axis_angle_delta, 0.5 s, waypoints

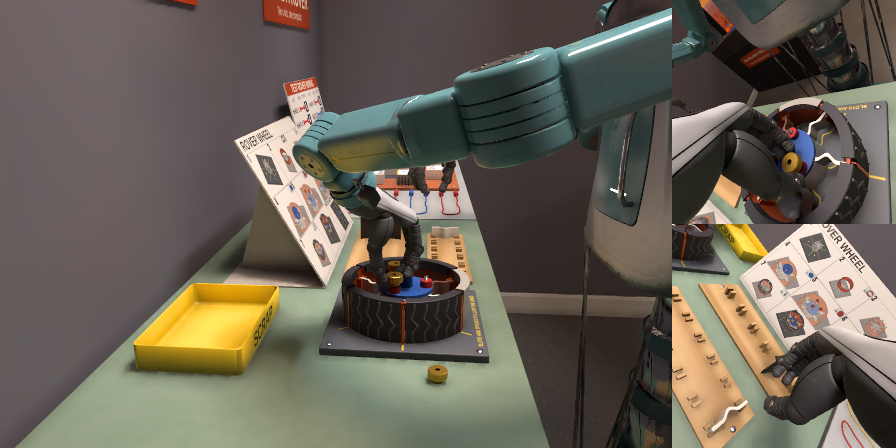R 381 -374 108, 0 0 -100, 94 34 0, 24, tips 15 27 124, 24 66 125, 6 66 125. L 451 78 80, 0 0 -100, 70 72 0, 28, tips 15 -25 125, 24 -68 125, 7 -68 125. Base. Camera 421 888 387, 13 -95 -27, -99 -13 -2

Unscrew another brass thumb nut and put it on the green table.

right position: 0.0 0.0 0.0; rotation: 0.88 -0.44 0.19 0.1; gripper: 2.4; thumb: 0.0 0.0 0.0; index: 0.0 0.0 0.0; middle: 0.0 0.0 0.0
left position: 0.0 0.0 0.0; rotation: 0.01 0.00 -1.00 63.9; gripper: 2.8; thumb: 0.0 -0.1 0.0; index: 0.0 0.0 0.0; middle: 0.0 0.0 0.0
base: 0.0 0.0 0.0
